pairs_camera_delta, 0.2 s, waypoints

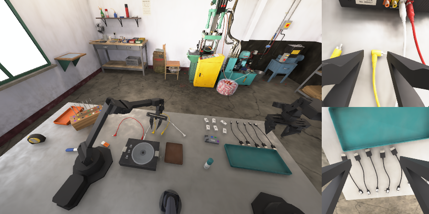R 599 138 565, 4 77 64, -97 -13 21, 66. L -47 155 783, -21 97 9, -97 -22 11, 32. Camera 676, 0 -75 -66

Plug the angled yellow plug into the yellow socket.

R: position x=+0 y=+0 z=+0 rotation rx=+0.0 ry=-0.1 rz=+0.2 | L: position x=+4 y=+0 z=+5 grip=+3
